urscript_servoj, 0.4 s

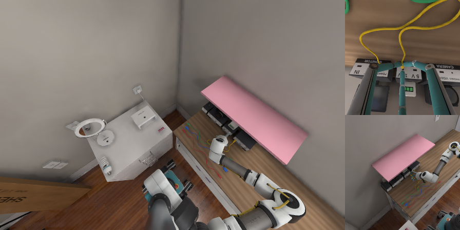R joints 101 26 -123 120 32 -77 51, 659 -26 802, 69 -4 -72, 36 89 29, 15, tips 0 -8 199, 7 5 199, -21 12 200. Torso joints 254. Base. Camera 129 43 1759, 30 36 -88, 76 -65 0
servoj([1.7631, 0.4616, -2.1393, 2.1025, 0.5554, -1.3374, 0.8967])
rq_move(234)
set_thumb([0.000, -0.008, 0.199])
set_index([0.007, 0.005, 0.199])
set_middle([-0.021, 0.012, 0.200])
set_torso([0.254])
set_base([0.000, 0.000, 0.0000])

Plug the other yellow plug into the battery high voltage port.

servoj([1.7778, 0.4521, -2.1479, 2.0883, 0.5719, -1.3168, 0.8839])
rq_move(255)
set_thumb([0.000, -0.003, 0.198])
set_index([0.002, -0.002, 0.196])
set_middle([-0.021, 0.012, 0.199])
